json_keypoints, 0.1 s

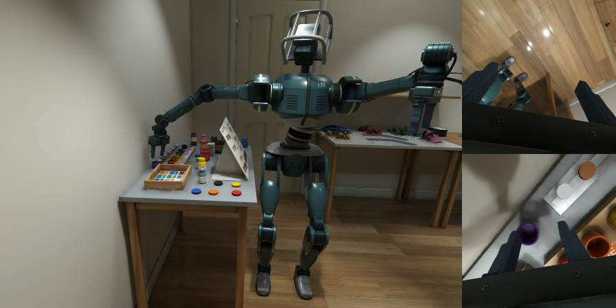R -11 -782 853, -13 -23 -97, -83 56 -2, 53. L 533 270 1160, 0 1 -100, 71 -71 0, 110. Base. Camera 1358 -257 1299, -95 -7 -29, -8 100 2
{"right": {"points": [4.6, -755.3, 968.3, 18.9, -802.6, 853.1, -41.6, -762.1, 851.9]}, "left": {"points": [533.1, 269.0, 1280.2, 579.2, 223.8, 1160.0, 487.4, 315.9, 1160.4]}, "base": [0.0, 0.0, 0.000]}

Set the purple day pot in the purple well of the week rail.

{"right": {"points": [22.4, -761.0, 968.0, 40.8, -807.6, 853.1, -23.2, -773.1, 851.9]}, "left": {"points": [533.1, 268.6, 1280.4, 579.3, 223.3, 1160.2, 487.6, 315.5, 1160.6]}}
